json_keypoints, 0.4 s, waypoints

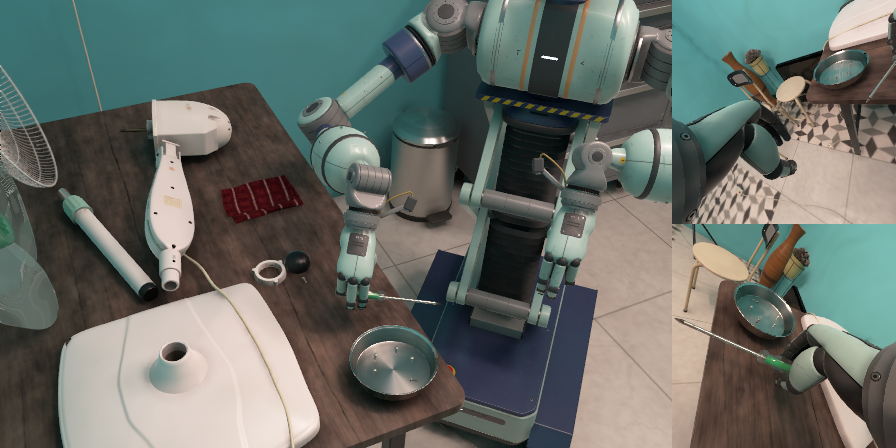R 640 -213 47, 2 -8 -100, 98 21 0, 3, tips 15 38 124, 24 56 125, 6 55 124, -10 41 60. L 545 105 123, 0 0 -100, -100 0 0, 31, tips 15 -23 124, 24 -70 125, 7 -70 125, -10 -40 66. Camera 1496 97 982, -71 -29 -64, -38 93 0
{"right": {"points": [637.6, -203.2, 166.4, 629.1, -215.9, 46.8, 651.7, -210.9, 46.9], "thumb": [14.5, 37.8, 124.0], "index": [24.0, 56.5, 124.9], "middle": [6.0, 55.4, 124.4], "ring": [-10.1, 41.2, 60.4]}, "left": {"points": [545.5, 105.6, 242.5, 519.3, 105.0, 122.6, 570.7, 105.2, 122.4], "thumb": [15.2, -23.4, 124.1], "index": [23.6, -69.7, 125.3], "middle": [6.7, -70.0, 124.8], "ring": [-9.8, -40.5, 65.6]}}

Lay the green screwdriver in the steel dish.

{"right": {"points": [644.7, -196.6, 184.4, 636.7, -209.5, 64.8, 658.3, -204.2, 64.9], "thumb": [14.4, 39.0, 123.1], "index": [23.9, 55.9, 124.5], "middle": [6.0, 55.6, 124.5], "ring": [-10.1, 40.4, 62.8]}, "left": {"points": [545.5, 105.6, 242.5, 519.0, 105.0, 122.6, 570.8, 105.2, 122.4], "thumb": [15.3, -23.5, 124.1], "index": [23.6, -69.4, 125.3], "middle": [6.7, -69.9, 124.8], "ring": [-9.9, -40.9, 65.4]}}
